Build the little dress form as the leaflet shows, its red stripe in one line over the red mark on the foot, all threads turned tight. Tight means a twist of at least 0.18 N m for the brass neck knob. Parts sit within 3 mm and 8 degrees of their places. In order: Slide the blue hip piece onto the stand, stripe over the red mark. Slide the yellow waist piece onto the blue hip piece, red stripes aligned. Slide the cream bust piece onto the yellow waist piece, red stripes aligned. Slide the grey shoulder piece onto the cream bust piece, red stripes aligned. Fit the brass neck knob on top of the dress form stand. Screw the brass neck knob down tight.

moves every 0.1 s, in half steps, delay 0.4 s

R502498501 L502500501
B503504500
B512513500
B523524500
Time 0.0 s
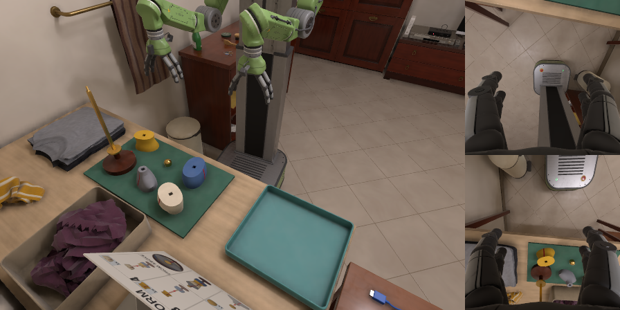C544 R427625501500600500590500457126t518426647i518574647m482574647r482426647e472588558 L515624460500600500410500543126t518574647i518426647m482426647r482574647e563581517

B532532500
B536536500
R503502487 L503504487 B535536500
B529530500
B519520500
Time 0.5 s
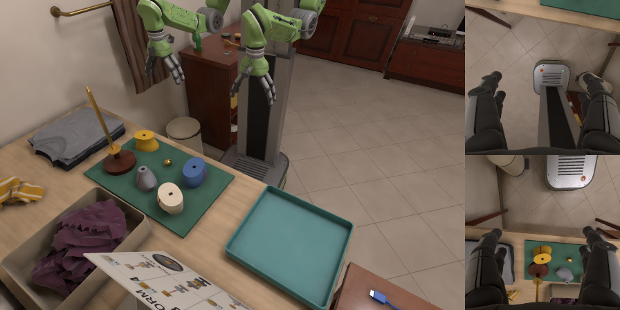C544 R430624494500600499590499457126t518426647i518574647m482574647r482426647e475588551 L518624453500600499410501543126t518574647i518426647m482426647r482574647e566581511

B508508500
hold
hold
hold
hold
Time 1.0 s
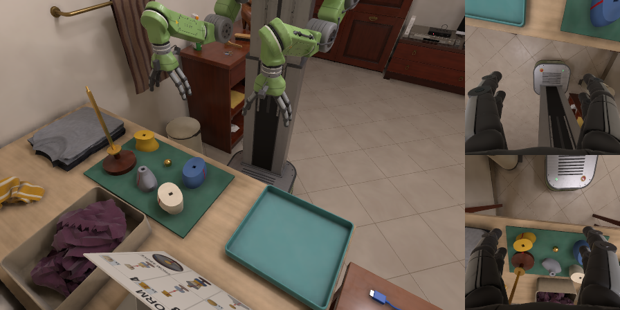C544 R439625469500600501590501457126t518426647i518574647m482574647r482426647e483588529 L527625428500600501410499543126t518574647i518426647m482426647r482574647e574581488

hold
hold
hold
hold
hold
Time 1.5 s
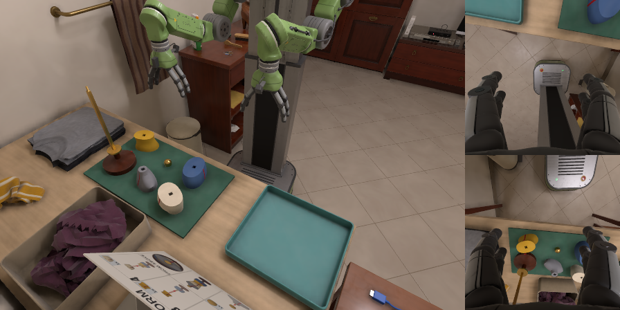C544 R438625472500600500590500457126t518426647i518574647m482574647r482426647e483588528 L526624431500600500410500543126t518574647i518426647m482426647r482574647e574581488

R499500504
R500506500e498508499 L500506500e498508499
R501518498e498518499 L501520498e498520499
R501532498e500532500 L501532498e500532500
R503542500e500542500 L501542498e500540500
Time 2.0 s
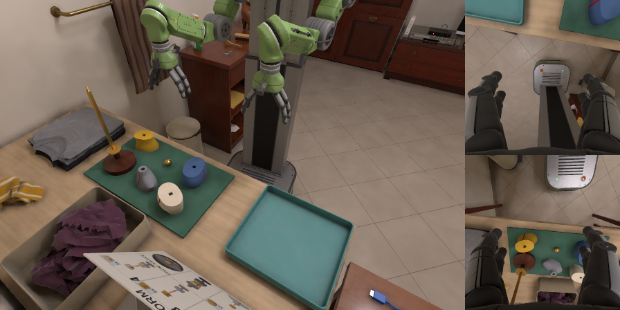C544 R438624472500600500590500457126t518426647i518574647m482574647r482426647e483588528 L526624431500600500410500543126t518574647i518426647m482426647r482574647e574581488

R502550501e502550501 L502550501e500548500
R500552503e502550501 L502550504e502550501
R500548503e500548500 L500546503e500546500
R502544501e500546500 L502546501e500546500
R502542501e500544500 L502544501e500544500
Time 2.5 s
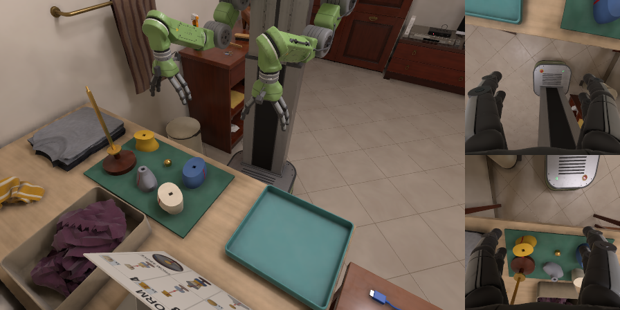C544 R438634471500600500590500457126t518426647i518574647m482574647r482426647e483597528 L526634431500600500410500543126t518574647i518426647m482426647r482574647e574590488

R502542501e500544500 L502542501e500544500
R502542501e500544500 L502542501e500544500
R502542501e500542500 L502542501e500542500
R502538501e500540500 L502538501e500540500
R502538501e500540500 L502538501e500540500
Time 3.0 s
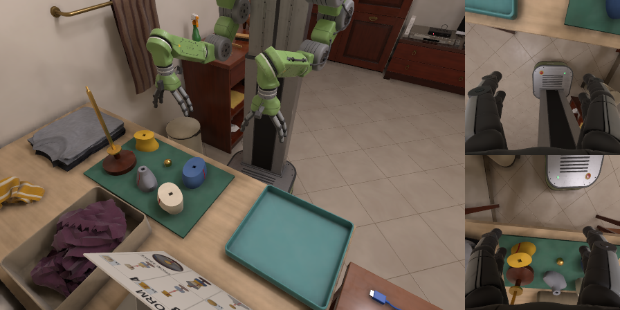C544 R438646472500600500590500457126t518426647i518574647m482574647r482426647e483608528 L526646431500600500410500543126t518574647i518426647m482426647r482574647e574600488

R502538501e500540500 L502538501e500540500
R502530501e500532500 L502530501e500536497
R502516501e500522497 L502518501e498524496
Re500508500
Re500502497 Le500500497
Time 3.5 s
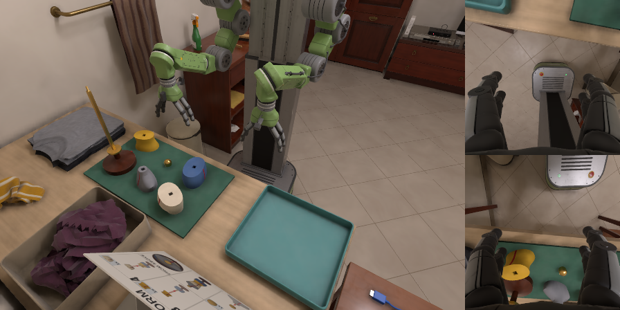C544 R438659472500600500590500457126t518426647i518574647m482574647r482426647e483622528 L526659431500600500410500543126t518574647i518426647m482426647r482574647e574614488

hold
hold
hold
R506498490496508502500 L500498497500492500500
R512496476493516505500 L498496490500480500500
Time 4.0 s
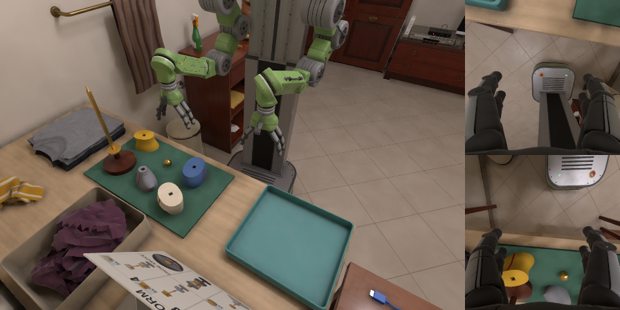C544 R438661472500600500590500457126t518426647i518574647m482574647r482426647e483624528 L526661431500600500410500543126t518574647i518426647m482426647r482574647e574617488

R518492460490528505500 L500494482500468500500
R524488444488538508500 L501492474500458500500
R530486428484546513500 L505490467500450500500
R535484419483552517500 L508488462500444500500
R538484416484556518500 L511488459500442500500
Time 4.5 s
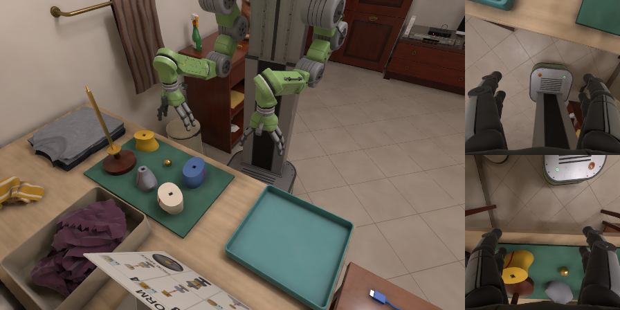C544 R440660466497600496584500446126t518426647i518574647m482574647r482426647e483628527 L526660429500600500405500530126t518574647i518426647m482426647r482574647e573617486

R539484415486558520500 L514488456500442500500
R539482415487556521500 L518488455500444500500
R536482415489556522500 L519486453498444499500e489490472
R536484415490556523500 L520486452497444500500
R537484413495556525500 L523486451499444502500
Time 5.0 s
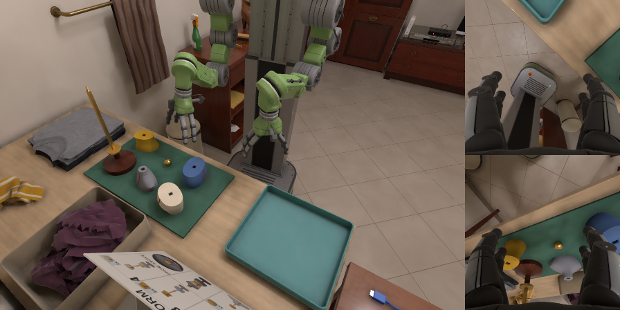C544 R448656446479597489553501415126t518426647i518574647m482574647r482426647e481634519 L528658419500600501401500483126t518574647i518426647m482426647r482574647e569618480

R537484413498556524500 L525486450500444500500
R535486416499554523500e515472439 L526486448498444499500e493484462
R530502431500544518500e515480449 L527486447498444499500e494478464
R521518447502534513500 L526484448498444499500e496478462
R511530472503520505500e505478457 L526482448498444499500e497482458
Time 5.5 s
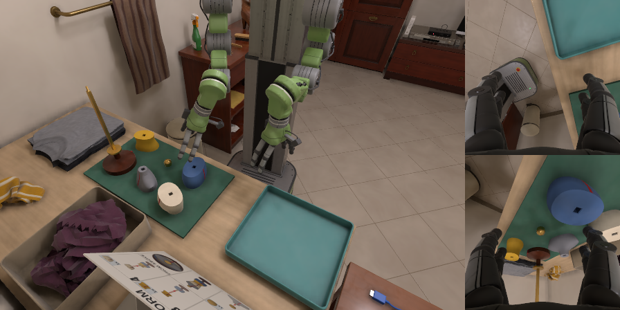C544 R458652422454589501501501400126t518426647i518574647m482574647r482426647e485629496 L533654405499600501424500435126t518574647i518426647m482426647r482574647e566616472

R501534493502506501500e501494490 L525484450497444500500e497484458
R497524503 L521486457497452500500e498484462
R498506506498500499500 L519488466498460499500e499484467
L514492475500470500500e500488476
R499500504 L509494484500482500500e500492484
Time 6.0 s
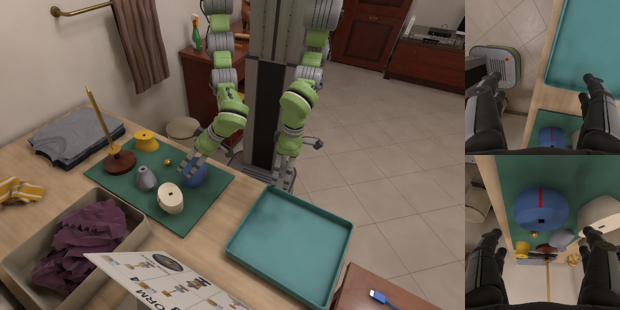C544 R464657408445581518470500405126t518426647i518574647m482574647r482426647e491618473 L542650388500600500474500403126t518574647i518426647m482426647r482574647e565610459

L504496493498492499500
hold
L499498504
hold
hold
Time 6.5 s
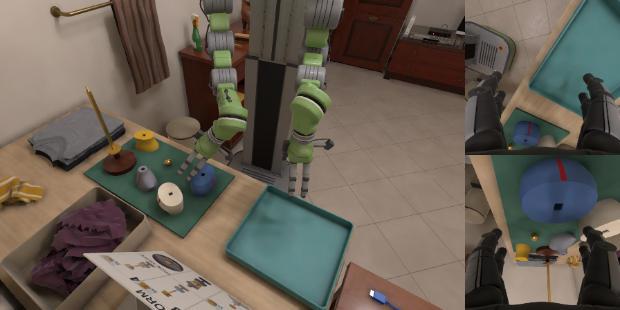C544 R464658408445582517470500405126t518426647i518574647m482574647r482426647e491618473 L545649382500600501498501400126t518574647i518426647m482426647r482574647e565607453

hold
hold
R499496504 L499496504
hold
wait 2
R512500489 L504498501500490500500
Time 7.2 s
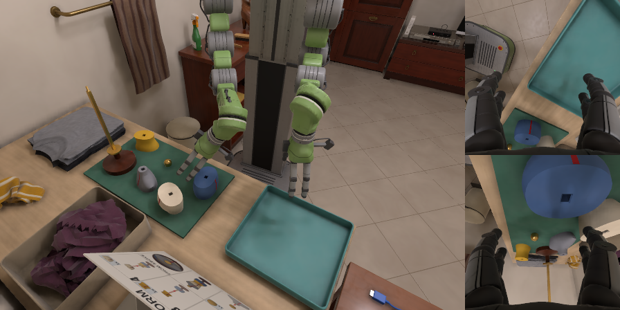C544 R464658408445582517470500405126t518426647i518574647m482574647r482426647e491618474 L545648382500600500498500400126t518574647i518426647m482426647r482574647e565607454

R526500472500502500500 L510498501500480500500
R538498462500504500500 L517500499500468500500
R542498457 L524500497500456500500
R537498463498502499500 L528498498500448500500e510496498
R528496474498502499500 L531498498500444500500
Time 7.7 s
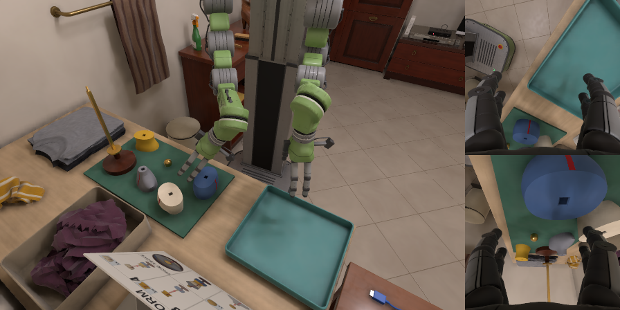C544 R465658406445582518469500405126t518426647i518574647m482574647r482426647e491618473 L546648382500600500504500400126t518574647i518426647m482426647r482574647e565607454

R513496488 L530498499500444500500e510494498
L528496498500442500500
L528498498500442500500e508498497
R499498504498500499500 L530500496498442499500e508500497
L531498498498444499500
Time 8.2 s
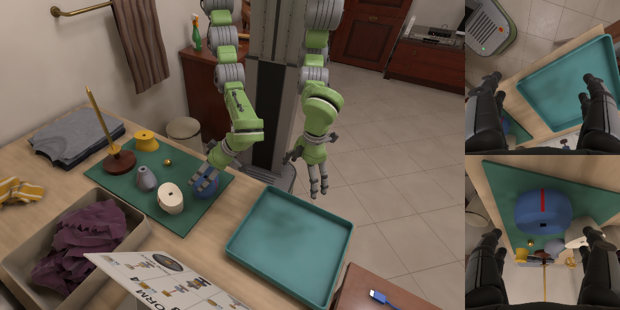C544 R475658396445581520467500406126t518426647i518574647m482574647r482426647e496608461 L553648381500600500547500412126t518574647i518426647m482426647r482574647e567608453

L531498498500444500500e510502495
L530498496500442500500e509500492
L530498496500442500500e508498494
L528498498500444500500e508496494
L528498498500444500500
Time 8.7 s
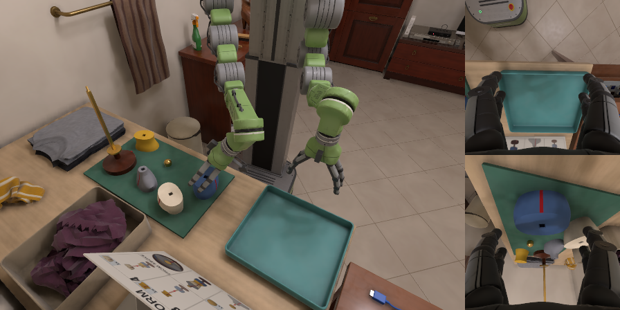C544 R475658396446582519467500406126t518426647i518574647m482574647r482426647e497607461 L561648379500600500587500450126t518574647i518426647m482426647r482574647e570608453

L527498499500448500500
L524498500498456499500e507498495
L517498499498468499500e504496495
L510498501500480500500e502500494
L503498503500490500500e501500496
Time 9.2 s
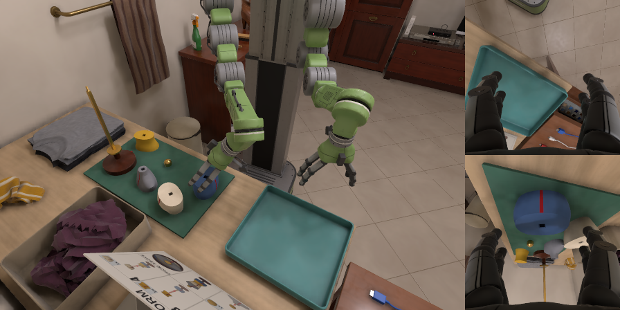C544 R475658396446582519467500406126t518426647i518574647m482574647r482426647e496607461 L570648378499600500600501507126t518574647i518426647m482426647r482574647e573608452

L500498503
hold
hold
R499510504t500502501i500497501m500497501r500503501
R499524504t500508503i500489504m500489504r500511504
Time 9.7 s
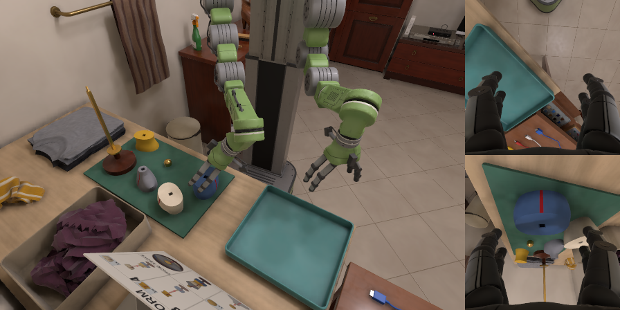C544 R475658396446582519467500406126t518426647i518574647m482574647r482426647e496607461 L573648377500600500597500525126t518574647i518426647m482426647r482574647e574608452

R497532503t500503501i500496502m500496502r500504502
R499532502t500507502i500489503m500489503r500511503
R500536503t500511502i500482503m500482503r500518503
R500536503t500512502i500482503m500482503r500518503
R499530504t500491497i500513496m500513496r500487496
R498524506t500488496i500516494r500481494
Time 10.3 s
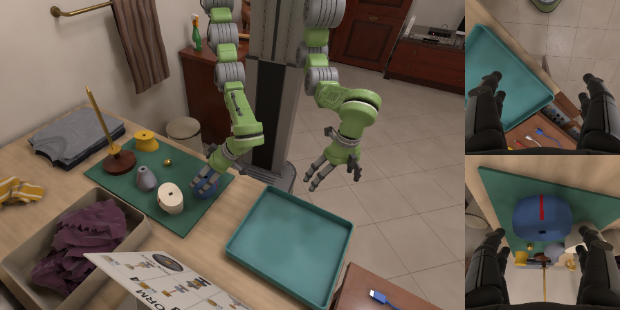C544 R475663396446582519466500406120t518431649i518567649m482567649r482433649e496607461 L573648377500600500597500524126t518574647i518426647m482426647r482574647e574607452

R498516506t500489496i500517494m500519494r500482494
Rt500497498i500506497m500507497r500493497
Rt500501500i500499500m500502499r500499500
Ri500497501r500502501
hold
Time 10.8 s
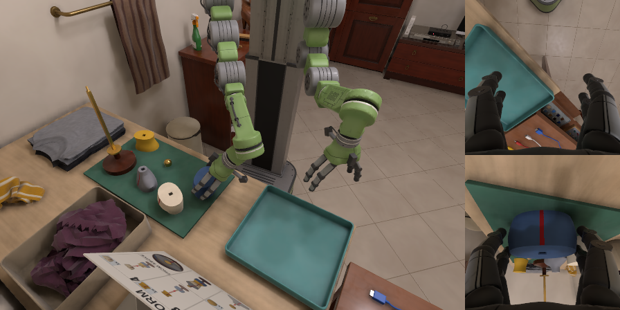C544 R475672396446582520466500406123t518430648i518568648m482566649r482433649e497605459 L573648377500600500597500524126t518574647i518426647m482426647r482574647e574608452

hold
hold
R496496505
hold
hold
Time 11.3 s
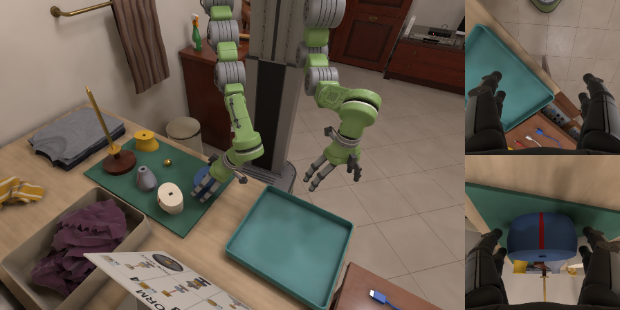C544 R475672396446582519467500406126t519427646i518573646m482573646r482427647e497606459 L573648377500600500597500524126t518574647i518426647m482426647r482574647e574607452

hold
Rt500505500i500494500m500495500r500505500
hold
Rt500505500i500495500m500495500r500504500
Rt500503500i500495500m500495500r500504500
Rt500503500i500495500m500495500r500504500
Rt500503500i500495500m500495500r500504500
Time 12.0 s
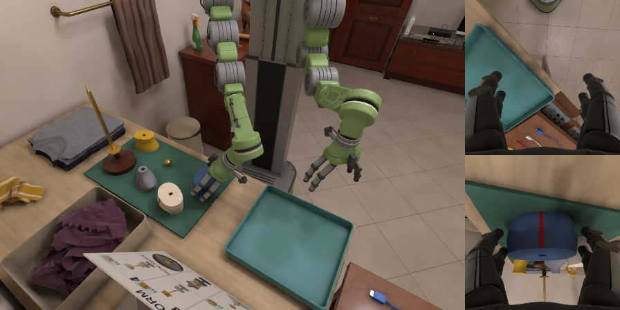C544 R475672396446582519467500406122t519431646i518569647m482570647r482431647e497606460 L573648377500600500597500524126t518574647i518426647m482426647r482574647e574607452

Rt500503500i500495500m500496500r500504500
Rt500503500i500499500m500496500r500504500
Rt500502500m500495499r500504499
Rt500498501m500495500r500504500
Rt500498500m500499500r500499500
Rt500507501i500490501m500492501r500508501
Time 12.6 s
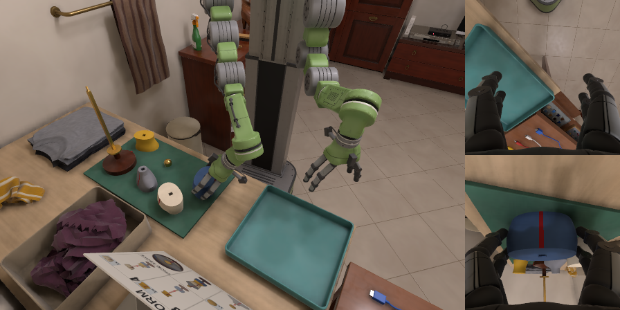C544 R475672396446582519467500406108t518437646i518561646m482559647r482440647e497606460 L573648377500600500597500524126t518574647i518426647m482426647r482574647e574607452

Rt500514502i500481502m500483502r500517502
Rt500518502i500475502m500476501r500524501
R499488504t500516501i500476501
R499472504
R493456505500496500500r500523501
R488448508500492500500
R474440512500488500500
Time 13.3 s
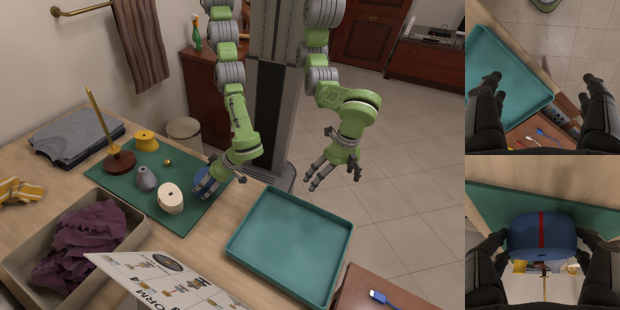C544 R475672396446582519467500406104t519439647i518559647m482556647r482442647e497606460 L573648377500600500597500524126t518574647i518426647m482426647r482574647e574607452

R459430515502480501500
R446424517502472501500
R436420519500468500500
R435418521500468500500
R435416521502468501500
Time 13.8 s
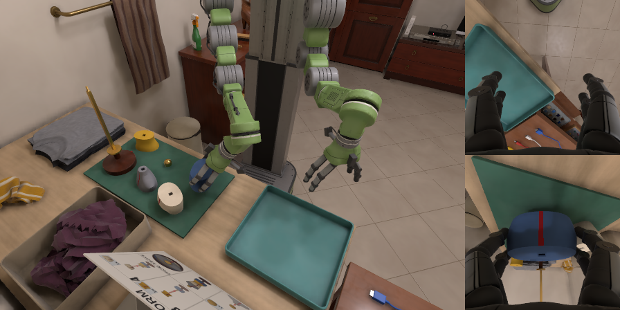C544 R472661397445582516472500404103t519440647i518558647m482555647r482442647e495611464 L573648377500600500597500524126t518574647i518426647m482426647r482574647e574607452

R435416518502466501500
R435416518502466501500
R435418518502468501500
R433418519502468501500
R434418522500468500500
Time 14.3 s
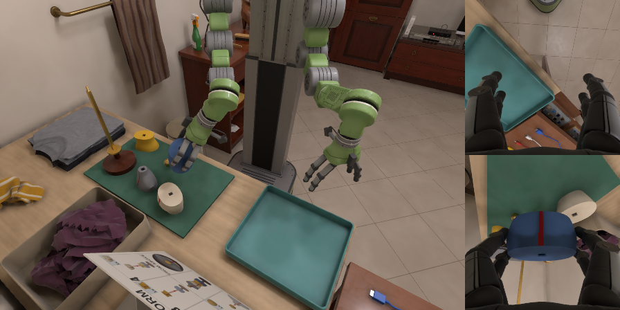C544 R454637401444583497505500400103t519440647i518558647m482555647r482442647e486617474 L573648377500600500597500524126t518574647i518426647m482426647r482574647e574607452

R434420522500466500500
R434420522500466500500
R432422524502468501500
R430424527500468503500 L500498503
R427426527499468502500
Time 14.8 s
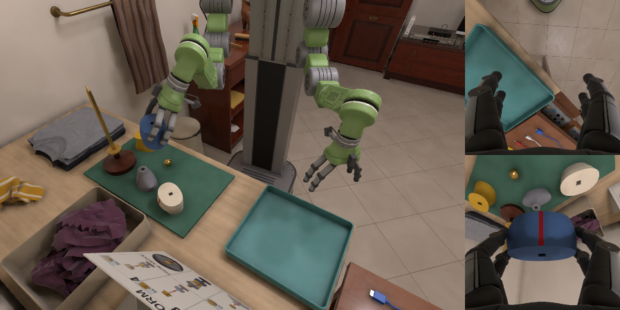C544 R437617405447583481533500406103t519440647i518558647m482555647r482442647e478613476 L573648377500600500597500524126t518574647i518426647m482426647r482574647e574607452

R427428530500468500500
R425430536500468500500
R422436539499470502500
R420444544499472502500
R423462550499474502500
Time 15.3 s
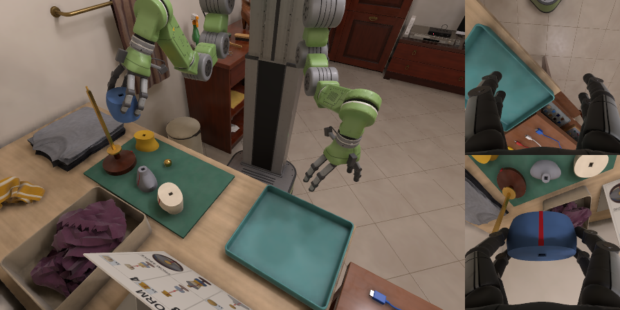C544 R416594410457583464564500423102t519440647i518558647m482555647r482442647e461601478 L573648377500600500597500524126t518574647i518426647m482426647r482574647e574607452

R428482554499480502500
R443498548499488502500
R465508538
R482510524499500502500t498515501i501478501m501478500r501523501
Ri501478501m501478500r501523501
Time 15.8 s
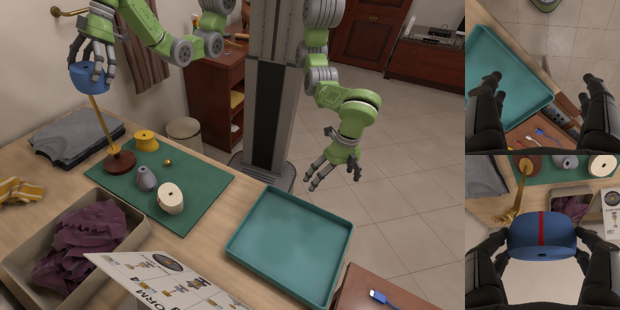C544 R397581420467583454581500441102t519440647i518558647m482555647r482442647e446592484 L573648377500600500597500524126t518574647i518426647m482426647r482574647e574607452

R503500503i501478501m501478500r501523501
R504498501i501478501m501478500r501523501
Ri501478501m501478500r501523501
Ri501478501m501478500r501523501
Ri501478501m501478500r501523501
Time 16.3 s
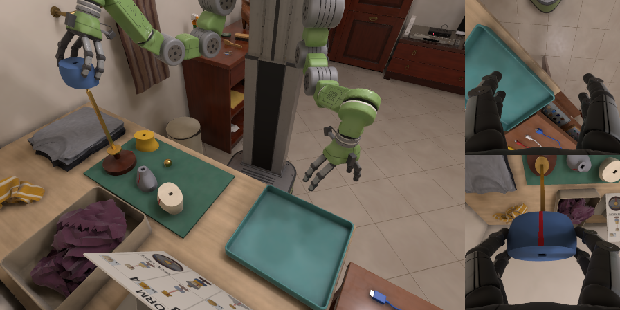C544 R387583428469582452584500446103t519440647i518558647m482556647r482442647e440594489 L573648377500600500597500524126t518574647i518426647m482426647r482574647e574607452

R504498501i501478501m501478500r501523501
Ri501478501m501478500r501523501
Ri501478501m501478500r501523501
Ri501478501m501478500r501523501
Ri501478501m501478500r501523501
R502498504i501478501m501478500r501523501
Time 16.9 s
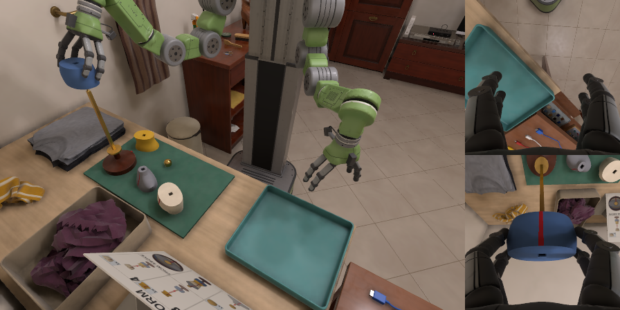C544 R388583427469582452584500446103t519440647i518558647m482556647r482442647e440594489 L573648377500600500597500524126t518574647i518426647m482426647r482574647e574607452

R503504503503500497500i501478501m501478500r501523501
R503512503507502495500i501478501m501478500r501523501
R503518503505502497500i501478501m501478500r501523501
R503520503i501478501m501478500r501523501e506508502
R500522503501500498500i501478501m501478500r501523501e506512505
R502524504i501478501m501478500r501523501e506516505
R502526504i501478501m501478500r501523501e508520507
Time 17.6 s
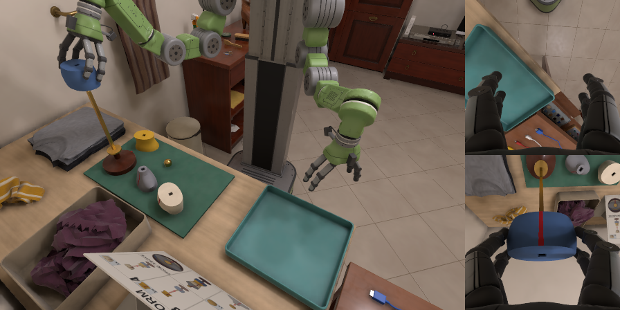C544 R388585427470584455584500445103t519440647i518558647m482556647r482442647e441594489 L573648377500600500597500524126t518574647i518426647m482426647r482574647e574607452

R502532501i501478501m501478500r501523501e509522508
R502550501i501478501m501478500r501523501
R502568501i501478501m501478500r501523501
R500578503i501478501m501478500r501523501
R500584503i501478501m501478500r501523501
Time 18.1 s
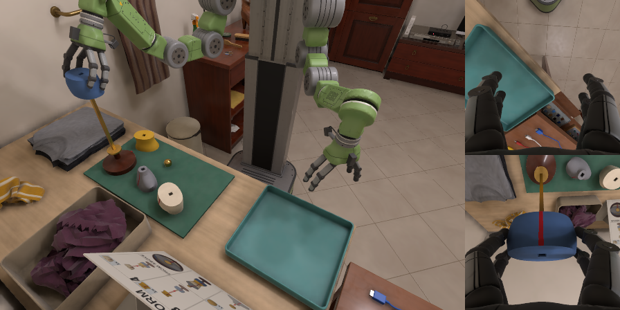C544 R388592428471585455584500445103t519440647i518558647m482556647r482442647e443597490 L573648377500600500597500524126t518574647i518426647m482426647r482574647e574607452

R502586501i501478501m501478500r501523501
R503588503i501478501m501478500r501523501
R502586504i501478501m501478500r501523501
R500586503i501478501m501478500r501523501
R502586501i501478501m501478500r501523501
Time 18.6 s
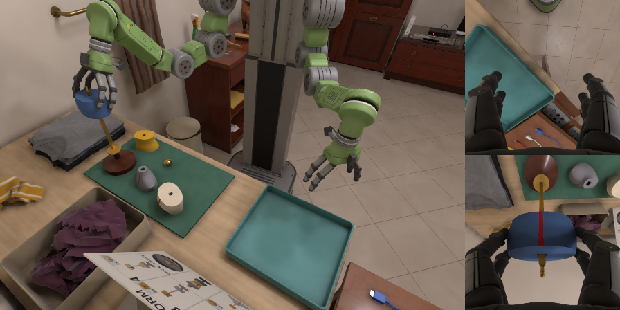C544 R388614427471585456584500445103t519440647i518558647m482556647r482442647e448614495 L573648377500600500597500524126t518574647i518426647m482426647r482574647e574607452

R502582501i501478501m501478500r501523501
R500574503i501478501m501478500r501523501
R500560503i501478501m501478500r501523501
R503546503i501478501m501478500r502523501
R503530503i502478501m501478500r502523501
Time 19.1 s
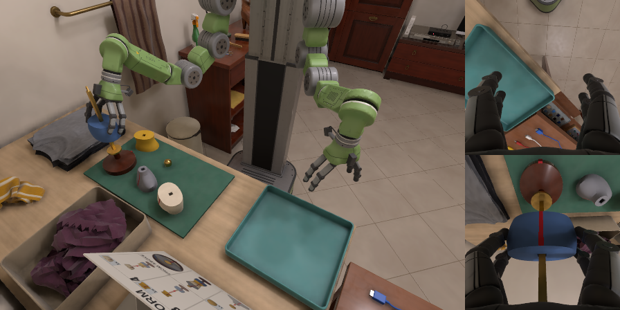C544 R388638427471585456584500445103t519440647i518558647m482556647r482442647e454626501 L573648377500600500597500524126t518574647i518426647m482426647r482574647e574607452

R500510503499500502500i502478501m501478500r502523501
R500500503i502478501m501478500r502523501
Ri502478501m502478500r502523501
Ri502478501m502478500r502523501
Rt499512501i501483501m501483500r501517501
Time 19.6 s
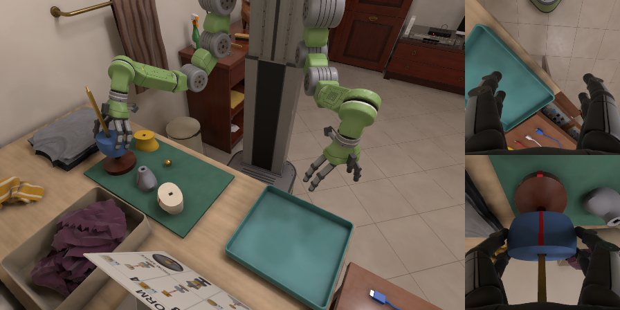C544 R388652427471585456584500445102t519440647i518558647m482556647r482442647e457630504 L573648377500600500597500524126t518574647i518426647m482426647r482574647e574607452

Rt500504501i500494501m500494501r500506501
R502498504t500499500i500501500m500501500r500499500
R502496504t500499500i500501500m500501500r500499500
R503492505t500498500i500502500m500502500r500498500
R507480511t500498500i500502500m500502500r500498500
R513468519t500495500i500505500m500507500r500495500
R519458527500504500500t500491500i500510500m500512500r500489500
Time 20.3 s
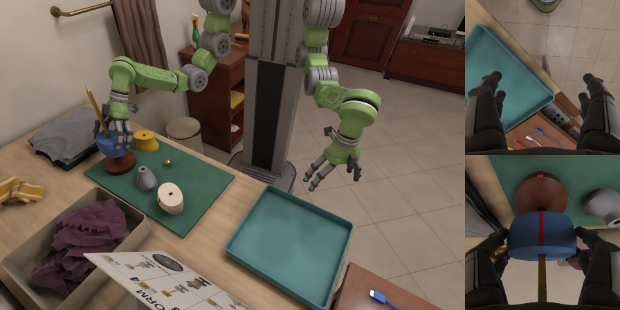C544 R388652428471585455584500445106t519438647i518560647m482557647r482441647e457630504 L573648377500600500597500524126t518574647i518426647m482426647r482574647e574607452

R525458532500510500500t500490500i500511500m500513500r500489500
R534478537500522500500t500494500
R539502541501534498500r500497500
R541522541501544498500m500501500
R541532538500552500500
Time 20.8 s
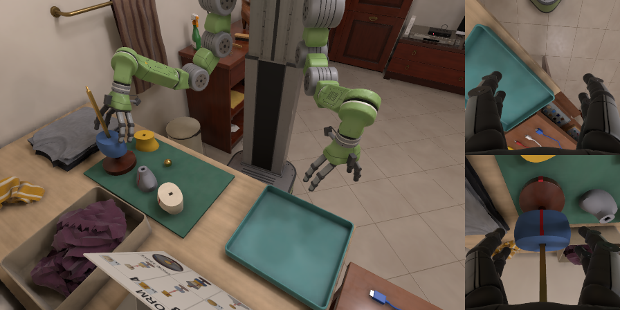C544 R391644432469584456582500443123t519429647i518569647m482568647r482431647e458630506 L573648377500600500597500524126t518574647i518426647m482426647r482574647e574607452

R540532537499556502500
R535526536499556502500
R531520532500556500500
R526512528502556501500
R519502524500554503500
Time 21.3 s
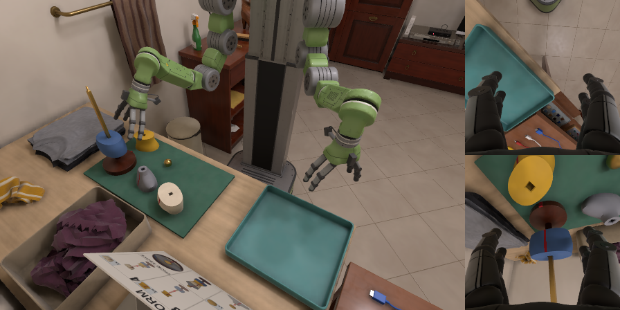C544 R401648443455584471555500416126t519425647i518574647m482574647r482426647e469634512 L573648377500600500597500524126t518574647i518426647m482426647r482574647e574607452

R514496520500554503500
R508506515500546503500
R502520510502534504500
R500530506502520501500
R500530503
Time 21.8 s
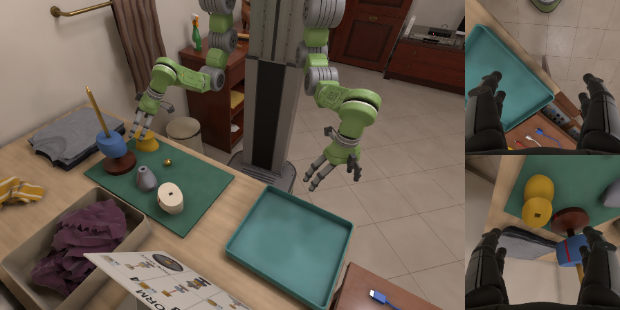C544 R408651452444583497505500400126t519426647i518574647m482574647r482426647e476636514 L573648377500600500597500524126t518574647i518426647m482426647r482574647e574607452

R500518503
R500504503
hold
hold
hold
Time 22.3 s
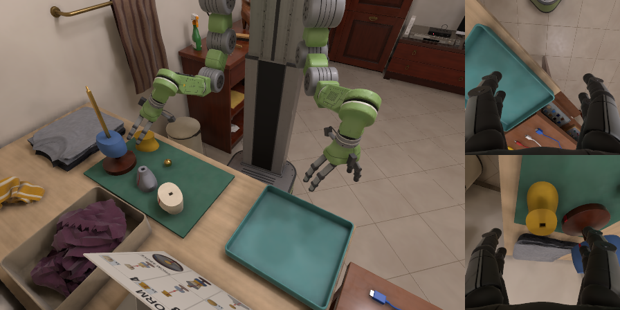C544 R408657454444582510482500402126t519426647i518574647m482574647r482426647e475636511 L573648377500600500597500524126t518574647i518426647m482426647r482574647e574607452

hold
R499500502
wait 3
R499514502499502502500t500506500i500495500m500494500r500506500
R500530503t500512500i500489500m500489500r500511500
R502540501t500511500i500489500m500489500r500511500
R502542501t500509499i500490499m500490499r500510499
R500538503t500506499i500489499m500489499r500510499
